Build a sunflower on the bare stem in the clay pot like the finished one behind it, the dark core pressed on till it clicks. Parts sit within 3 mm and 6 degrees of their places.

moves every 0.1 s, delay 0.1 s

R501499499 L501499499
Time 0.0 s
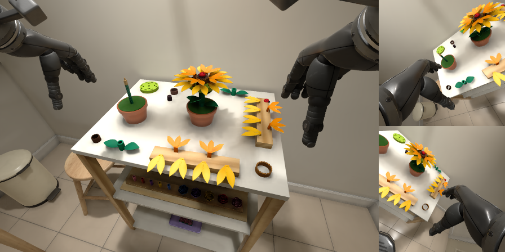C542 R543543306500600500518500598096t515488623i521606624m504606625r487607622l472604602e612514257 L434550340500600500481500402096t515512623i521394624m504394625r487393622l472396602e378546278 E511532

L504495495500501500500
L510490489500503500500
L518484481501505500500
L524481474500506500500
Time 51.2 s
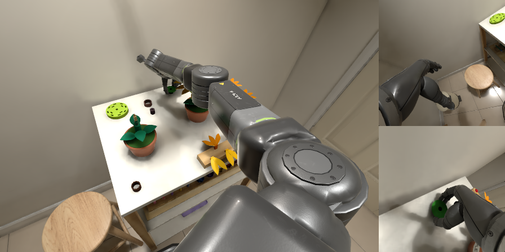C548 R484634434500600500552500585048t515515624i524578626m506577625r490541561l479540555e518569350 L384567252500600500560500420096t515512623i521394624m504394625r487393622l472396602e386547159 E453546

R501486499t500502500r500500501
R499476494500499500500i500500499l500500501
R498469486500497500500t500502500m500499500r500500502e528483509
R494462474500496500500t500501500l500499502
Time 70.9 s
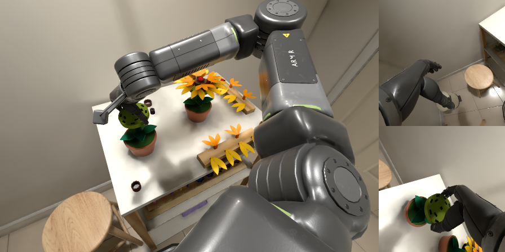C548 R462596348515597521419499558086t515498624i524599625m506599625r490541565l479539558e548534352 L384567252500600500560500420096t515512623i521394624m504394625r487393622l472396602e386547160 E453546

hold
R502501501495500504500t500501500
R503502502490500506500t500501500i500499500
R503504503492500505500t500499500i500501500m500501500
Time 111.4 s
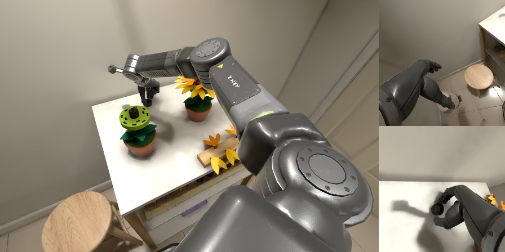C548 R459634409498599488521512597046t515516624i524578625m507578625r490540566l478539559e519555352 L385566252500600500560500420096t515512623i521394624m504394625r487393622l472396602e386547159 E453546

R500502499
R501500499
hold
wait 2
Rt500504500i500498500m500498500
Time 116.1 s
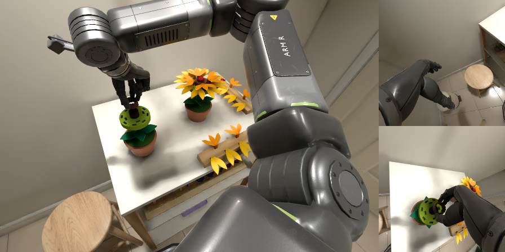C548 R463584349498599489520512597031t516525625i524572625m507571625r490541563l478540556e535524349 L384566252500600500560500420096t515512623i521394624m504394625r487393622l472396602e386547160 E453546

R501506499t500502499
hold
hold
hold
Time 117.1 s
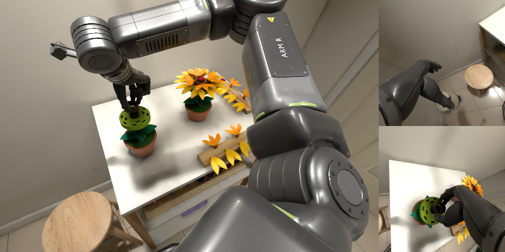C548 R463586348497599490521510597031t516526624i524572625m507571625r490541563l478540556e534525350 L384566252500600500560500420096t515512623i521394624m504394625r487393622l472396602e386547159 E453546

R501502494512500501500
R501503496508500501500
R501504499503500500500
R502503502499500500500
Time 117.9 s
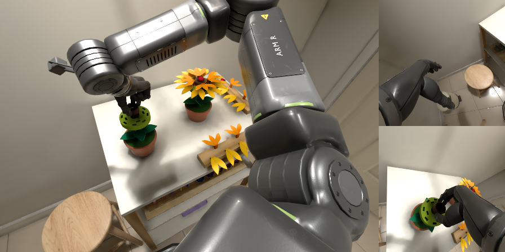C548 R463589348496600502520499598031t516525624i524572625m507571625r490541563l478540556e532523349 L384566252500600500560500420096t515512623i521394624m504394625r487393622l472396602e386547159 E453546

R502500503490500503500i500499500
R502500501494500501500t500501500m500499500
R501500500t501500500i500501500m500501500
Rt501499500i500502500m500502500
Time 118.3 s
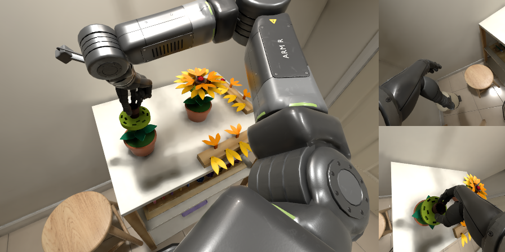C548 R463589348493599490520512597031t515525624i524571625m507571625r490541563l478540556e536526350 L384566252500600500560500420096t515512623i521394624m504394625r487393622l472396602e386547159 E453546

Rt500498500i500502500m500502500
Rt500499500
R501500500
R501501500t500498500r500500501l500500501
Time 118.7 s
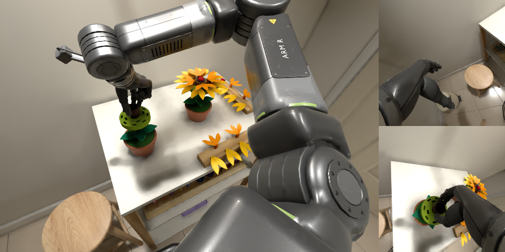C548 R463589348493599489520512597034t515523624i524573625m507573625r490541563l478540556e536526350 L384566252500600500560500420096t515512623i521394624m504394625r487393622l472396602e386547159 E453546

R501502499r500500502l500499502
R501502499t500498500l501499503
R501502500r500500502l500500501
Rt500499500l500500501
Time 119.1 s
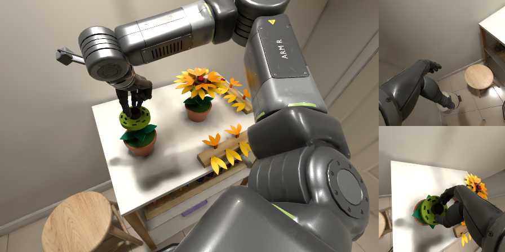C548 R463590348493599489520512597036t515522624i524573625m507573625r490541564l478539558e536526350 L384566252500600500560500420096t515512623i521394624m504394625r487393622l472396602e386547159 E453546

Rl500500501
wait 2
Rt500498500i500501500m500502501
hold
R501498500
R501495500
R501491500
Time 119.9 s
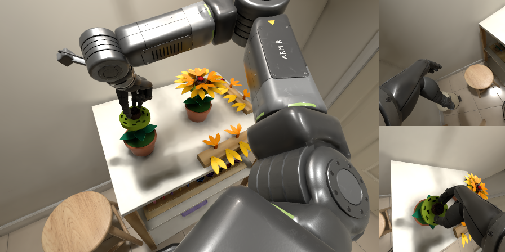C548 R463590348493599489520512597040t515519624i524574625m507574626r490541566l478539560e536526350 L384566252500600500560500420096t515512623i521394624m504394625r487393622l472396602e386547159 E453546

R501489499
R505485500500499500500t500495500i500505500m500505500
R513479502501497500500t500492500i500508500m500507500
R526477506501495500500e533495497
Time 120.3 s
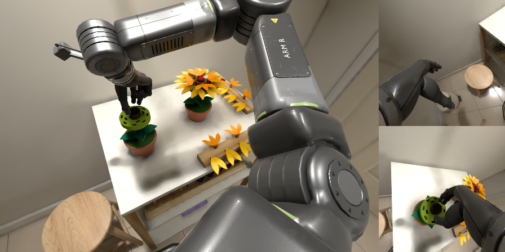C548 R464586348493599489520512597042t515518624i524575626m507576626r490541566l478539560e537525350 L384566252500600500560500420096t515512623i521394624m504394625r487393622l472396602e386547159 E453546

R541480509502494500500e549501496
R553487511502493499500t500499500e560511494
R557493512503492499500e564521491
R556498513503492499500
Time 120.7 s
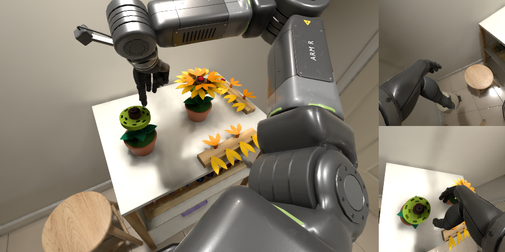C548 R478578352494599491512509599055t515512624i524582625m507581626r490541566l478539560e556526348 L384566252500600500560500420096t515512623i521394624m504394625r487393622l472396602e386547160 E453546

R556501513503493499500
R556503512502493499500
R556505512502493499500
R555507512503492499500
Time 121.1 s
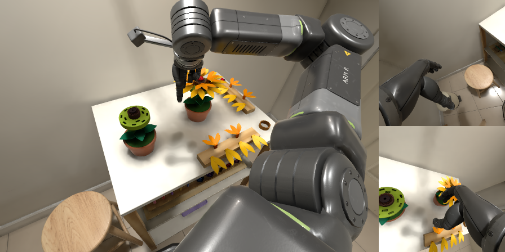C548 R501579357496600495501505600055t515512624i524582625m507581626r490541566l478539560e581540341 L384566252500600500560500420096t515512623i521394624m504394625r487393622l472396602e386547159 E453546

R554509512503492499500
R554510512503493499500e537555455
R555512513503493499500
R554514513503492499500
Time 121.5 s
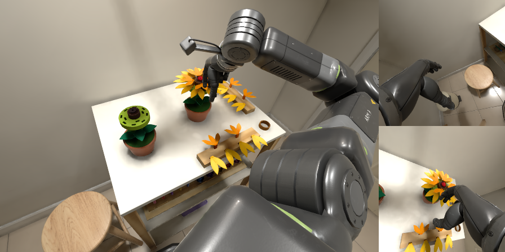C548 R523582362497600498490502600055t515512624i524582625m507581626r490541566l478539560e600562325 L384566252500600500560500420096t515512623i521394624m504394625r487393622l472396602e386547159 E453546

R554516512503492499500
R553517512503492499500e512539450
R552518512503493500500
R551521512503493500500
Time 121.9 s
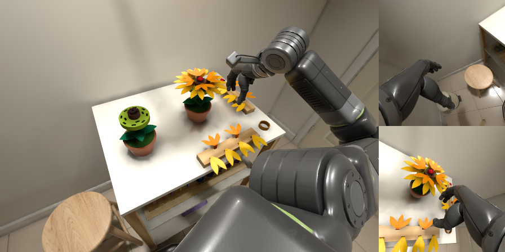C548 R545589367497600502480498598055t515512624i524582625m507581626r490541566l478539560e608580304 L384566252500600500560500420096t515512623i521394624m504394625r487393622l472396602e385547160 E453546

R549523511503492500500e502520461
R548526511503492499500e499518467
R546529511503492500500e497516472
R544533511503493500500e497514476
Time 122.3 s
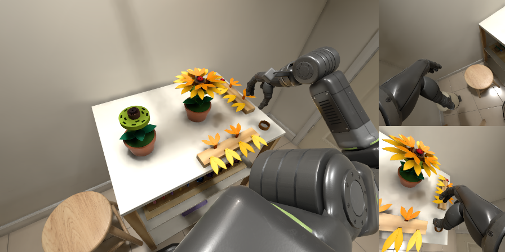C548 R566598372496600505469494595055t515512624i524582625m507581626r490541566l478539560e608590288 L384566252500600500560500420096t515512623i521394624m504394625r487393622l472396602e385547160 E453546

R541537510503493500500e495513481
R534538508503493499500e494512486
R525537506502494500500e496508489
R516533504502495500500e501500490
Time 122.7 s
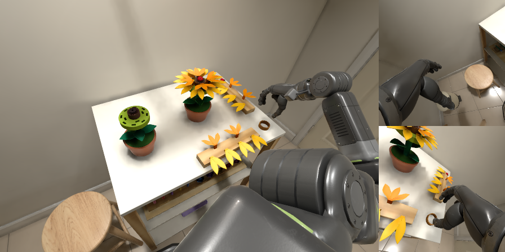C548 R583613376495600508460490591055t515512624i524582625m507581626r490541566l478539560e607595280 L384566252500600500560501420096t515512623i521394624m504394625r487393622l472396602e385547160 E453546

R510527502502496500500e505493491
R505521501502497500500e506491493
R501517501501498500500e504494496
R500512500e502497498
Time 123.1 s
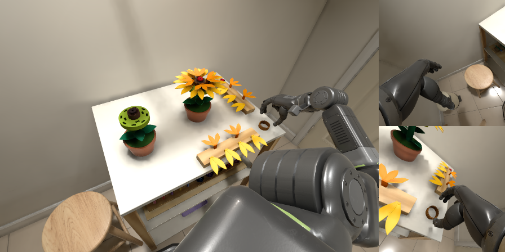C548 R588625377494599510455488588055t515512624i524582625m507581626r490541566l478539560e608594277 L384566252500600500560500420096t515512623i521394624m504394625r487393622l472396602e385547160 E453546

R499505500500499499500
hold
hold
hold
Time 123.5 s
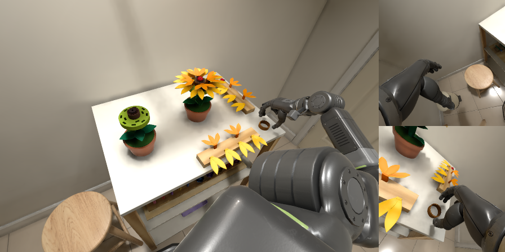C548 R588628377494599511453488588055t515512624i524582625m507581626r490541566l478539560e608593276 L384566252500600500560500420096t515512623i521394624m504394625r487393622l472396602e385547160 E453546

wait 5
R497499501
hold
hold
R499499500
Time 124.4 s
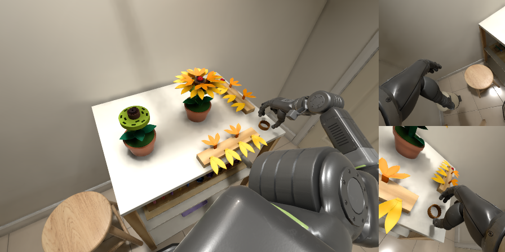C548 R588628378494599511453488588055t515512624i524582625m507581626r490541566l478539560e608593276 L384566252500600500560500420096t515512623i521394624m504394625r487393622l472396602e385547160 E453546

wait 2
R499507501e502496499
R499514502e504493500
R499518502e505491500
R499515502e503495500
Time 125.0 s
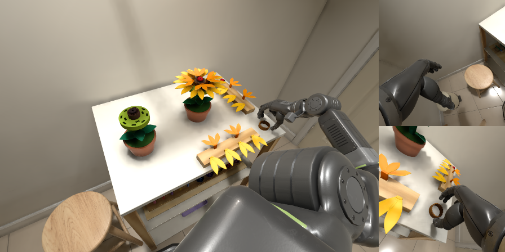C548 R588632378494599511453488588055t515512624i524582625m507581626r490541566l478539560e609591276 L384566252500600500560500420096t515512623i521394624m504394625r487393622l472396602e385547160 E453546

R499508501e502497499
hold
hold
R499499500t500503500i500497500m500497500
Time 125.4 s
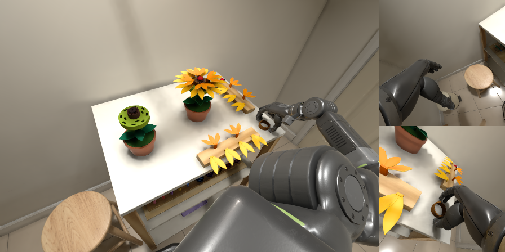C548 R588635378494599511453488588055t515512624i524582625m507581626r490541566l478539560e610589276 L384566252500600500560500420096t515512623i521394624m504394625r487393622l472396602e385547160 E453546

Rt500509500i500491500m500491500e501497499
Rt500502500i500499500m500499499e503494499
R499500500t500503500i499499500m500498499r500500499l501500499
R499500500i500497500m500497500r500500501l501500500
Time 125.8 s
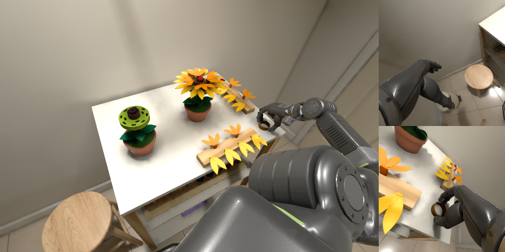C548 R588635378495599511453488588046t515517624i524578626m507577625r490541566l478539560e611588276 L384566252500600500560500420096t515512623i521394624m504394625r487393622l472396602e385547160 E453546

Rt500504500
Rt500504500i500495500m500495500
Rt500502500i500499500m500499500
Rt500502499m500499499r500500498l500500499
Rr500500497l500500498
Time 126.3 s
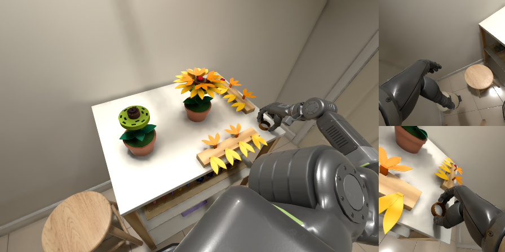C548 R588635378494599511453488588041t515518625i524574626m507574626r490540566l479539560e611588276 L384566252500600500560500420096t515512623i521394624m504394625r487393622l472396602e385547160 E453546

Rt500504499i500498499m500498499
Rt500504500r499500498l500500498
hold
hold
